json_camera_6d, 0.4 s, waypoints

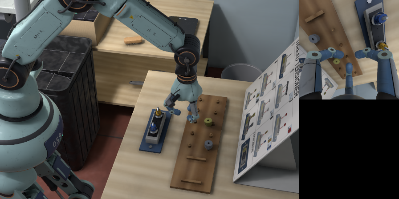R 116 48 1585, 3 75 67, -41 -60 69, 31, tips 0 -23 133, 21 12 133, -20 12 132. Base. Camera 1182, -4 -74 -67
{"arm": {"position": [0.116, 0.048, 1.585], "rotation": [-0.909, 0.297, -0.291, -0.415, -0.596, 0.687], "gripper": 0.031, "thumb": [0.000, -0.023, 0.133], "index": [0.021, 0.012, 0.133], "middle": [-0.020, 0.012, 0.132]}, "base": [0.000, 0.000, 0.000]}

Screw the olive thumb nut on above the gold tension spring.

{"arm": {"position": [0.185, 0.049, 1.611], "rotation": [-0.852, 0.376, -0.365, -0.523, -0.553, 0.649], "gripper": 0.031, "thumb": [0.000, -0.023, 0.132], "index": [0.021, 0.012, 0.133], "middle": [-0.021, 0.011, 0.132]}, "base": [0.000, 0.000, 0.000]}
